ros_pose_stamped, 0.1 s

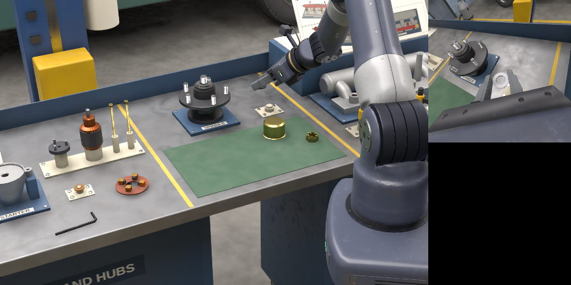R 365 -511 91, 75 -28 -60, -35 -94 0, 35. Base. Camera 181 1178 910, 16 -85 -51, -99 -16 -4
pose: {position: {x: 0.3651, y: -0.5112, z: 0.0911}, orientation: {x: 0.881, y: -0.159, z: 0.438, w: 0.082}}
gripper: {position: 0.0348}
base: {forward: 0.0000, left: 0.0000, turn_left: 0.000}

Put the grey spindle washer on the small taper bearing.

pose: {position: {x: 0.4045, y: -0.4973, z: 0.1175}, orientation: {x: 0.883, y: -0.151, z: 0.438, w: 0.078}}
gripper: {position: 0.0000}
